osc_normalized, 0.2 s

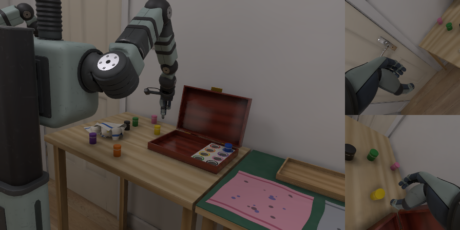R 552 -124 95, 0 -1 -100, 91 42 0, 40, tips 12 13 105, 20 65 105, 6 65 105, -9 34 55. L 439 384 260, 0 0 -100, -98 20 0, 36, tips 13 -15 104, 18 -64 105, 4 -64 105, -10 -64 102. Base. Camera -525 -651 470, 87 39 -30, 43 -90 8

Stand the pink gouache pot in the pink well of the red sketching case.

[0.215, 0.210, 0.001, 0.003, -0.003, -0.061, 0.00, 0.000, 0.000, 0.000, 0.000, 0.000, 0.000, 0.000, 0.000, 0.000, 0.000, 0.000, 0.000, 0.000, 0.000, 0.000, 0.000, 0.000, 0.000, 0.09, 0.000, 0.000, 0.000, 0.000, 0.000, 0.000, 0.000, 0.000, 0.000, 0.000, 0.000, 0.000, 0.000, 0.000, 0.000]
